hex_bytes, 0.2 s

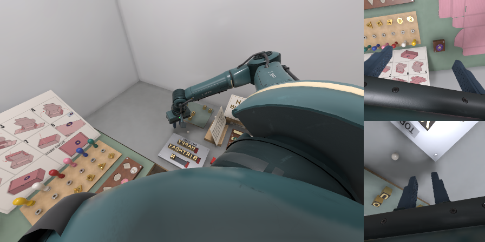R -25 522 426, -8 99 13, -89 -1 -46, 26. L -561 192 -31, 0 100 0, -75 0 -66, 110. Base. Head -41 49. Camera 593, 0 75 66, 100 0 0

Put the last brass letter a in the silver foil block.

5BE69683C88F755A6BC34800800800800800800000800800800800800
